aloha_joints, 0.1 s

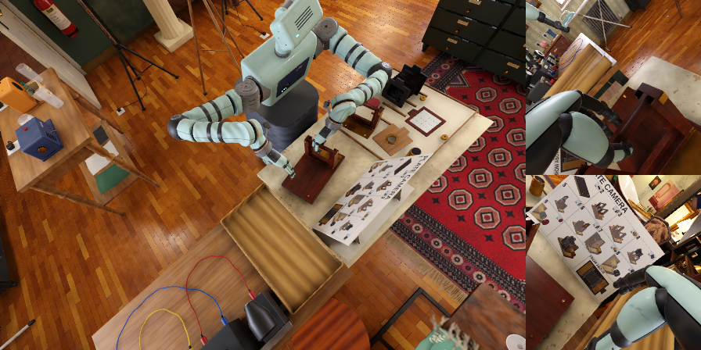R joints 110 119 -74 130 -103 73 -169, 458 -342 254, 0 0 -100, 99 17 0, 81, tips 13 -10 103, 18 89 104, 3 90 105. L joints 94 24 -54 96 106 -86 23, 454 -136 154, -1 1 -100, -1 100 1, 18, tips 15 -24 104, 20 -55 106, 0 -53 105. Torso joints 111. Base. Camera 802 -523 1037, -43 13 -89, 64 74 -20
[1.649, 0.410, -0.935, 1.681, 1.851, -1.501, 0.407, 0.22, 0.015, -0.024, 0.104, 0.020, -0.055, 0.106, 0.000, -0.053, 0.105, 1.926, 2.084, -1.290, 2.277, -1.805, 1.280, -2.954, 1.00, 0.013, -0.010, 0.103, 0.018, 0.089, 0.104, 0.003, 0.090, 0.105, 0.111, 0.000, 0.000, 0.000]

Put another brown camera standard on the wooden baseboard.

[1.649, 0.410, -0.934, 1.681, 1.851, -1.501, 0.407, 0.36, 0.014, -0.017, 0.104, 0.020, -0.059, 0.106, 0.003, -0.059, 0.105, 1.926, 2.085, -1.289, 2.278, -1.805, 1.280, -2.954, 1.00, 0.013, -0.010, 0.103, 0.018, 0.089, 0.104, 0.003, 0.090, 0.105, 0.111, 0.000, 0.000, 0.000]
